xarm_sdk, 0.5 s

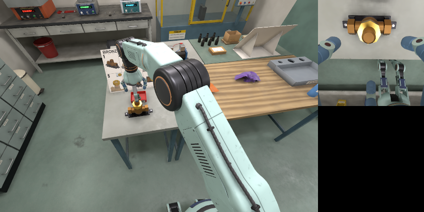R 589 273 1004, 0 0 -100, -42 -91 0, 100, tips 0 -58 146, 50 28 146, -50 29 147. Camera 48 202 1534, 63 -7 -77, -11 -99 0
arm.set_servo_cartesian([588.9, 272.6, 1004.4, 179.8, 0.1, -25.0])
arm.set_gripper_position(596)
arm.move_thumb(0.0, -57.8, 146.4)
arm.move_index(50.4, 28.4, 146.4)
arm.move_middle(-50.0, 28.9, 146.6)

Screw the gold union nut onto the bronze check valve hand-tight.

arm.set_servo_cartesian([564.6, 262.1, 1031.5, 179.6, 0.3, -24.9])
arm.set_gripper_position(598)
arm.move_thumb(0.0, -57.5, 146.0)
arm.move_index(50.3, 28.5, 146.5)
arm.move_middle(-50.3, 28.7, 146.5)
